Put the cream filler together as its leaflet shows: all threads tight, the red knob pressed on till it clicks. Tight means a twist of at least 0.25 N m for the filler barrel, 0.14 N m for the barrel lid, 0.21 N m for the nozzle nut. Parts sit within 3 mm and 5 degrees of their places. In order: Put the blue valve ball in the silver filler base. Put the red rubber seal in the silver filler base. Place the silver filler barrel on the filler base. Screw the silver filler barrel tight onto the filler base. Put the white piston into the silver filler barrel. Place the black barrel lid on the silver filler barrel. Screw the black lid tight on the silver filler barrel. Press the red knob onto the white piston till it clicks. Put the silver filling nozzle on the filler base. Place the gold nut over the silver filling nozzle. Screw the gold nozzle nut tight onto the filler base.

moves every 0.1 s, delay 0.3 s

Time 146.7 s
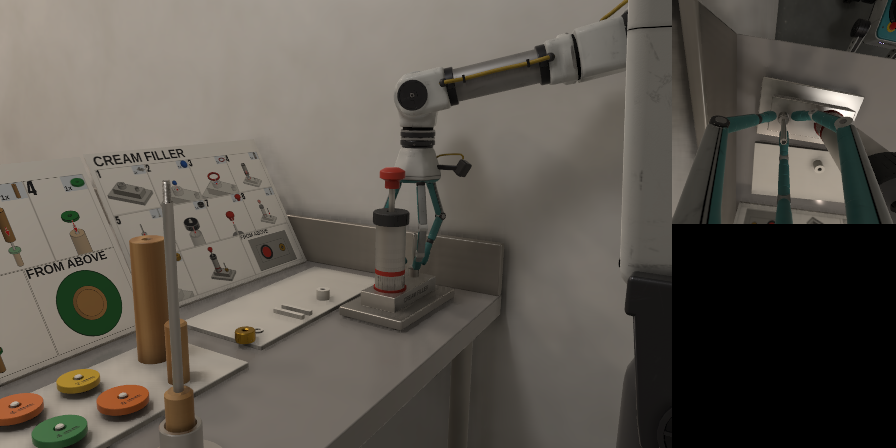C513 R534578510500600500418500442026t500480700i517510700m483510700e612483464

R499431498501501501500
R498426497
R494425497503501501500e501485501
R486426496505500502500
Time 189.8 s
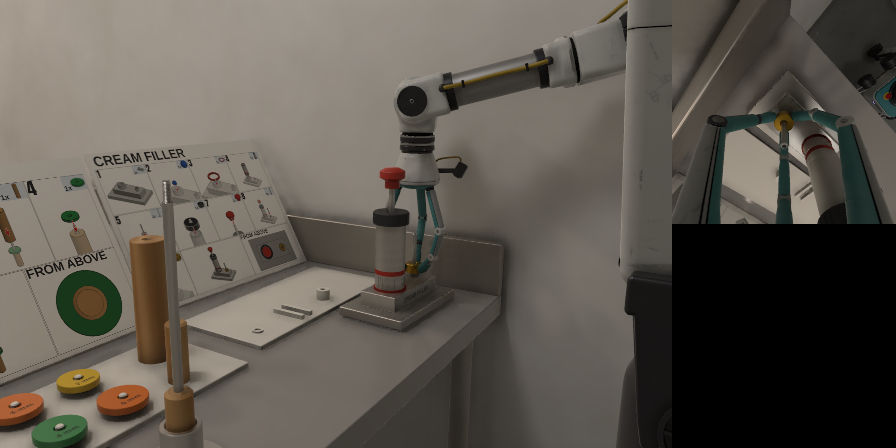C513 R534580510500600500447500415024t500481698i517509699m485509699e611483464

R500498498500532500500t500509497m514492495
Rt500510497
Ri485492495m514491495
Rm515491494
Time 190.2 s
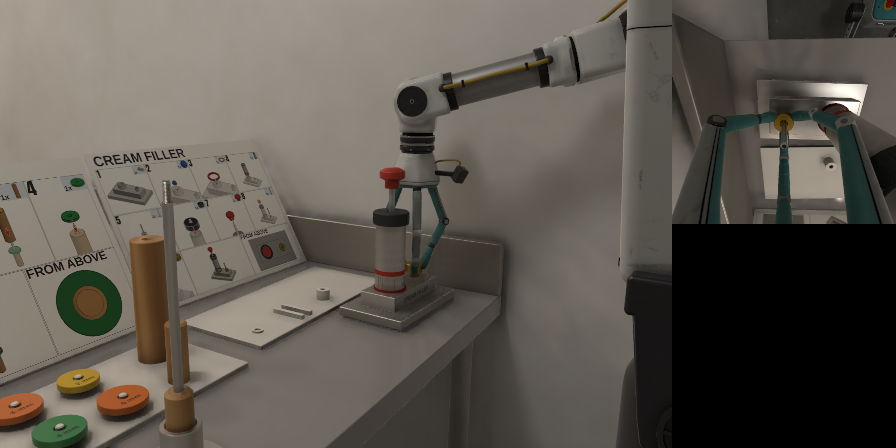C513 R534580510500600500408500460024t500481698i516509699m485509699e611483465

hold
Rt500508498i489494496m511493496
Rt500503499i496498499m504498499
R501498498500498500500t500499500i501500500m499500500
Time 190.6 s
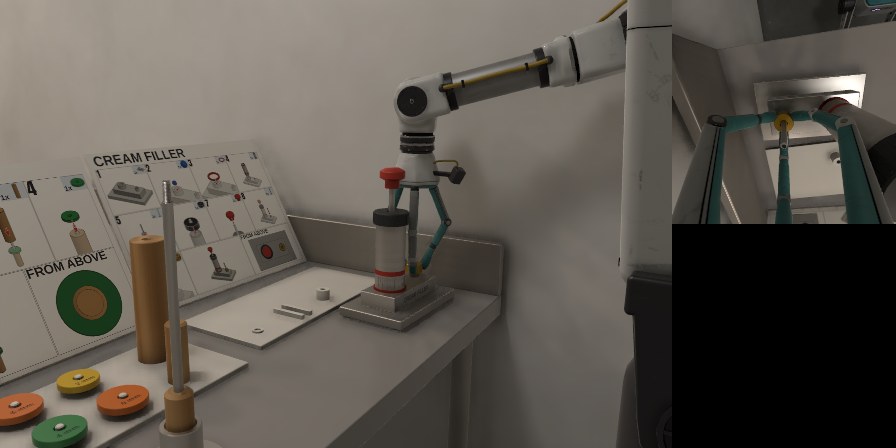C513 R534580510500600500406500467025t500481698i516509699m485509699e611483465

R501498498501479500500t500499500i501501500m499501500
R501498498501457500500t500498500i502501500m499501500
R500498498500438500500m499501500
R500498499500429500500t500501500i499500500m501500500
R500498499500426500500t500503500
R500499499501428500500t500499501
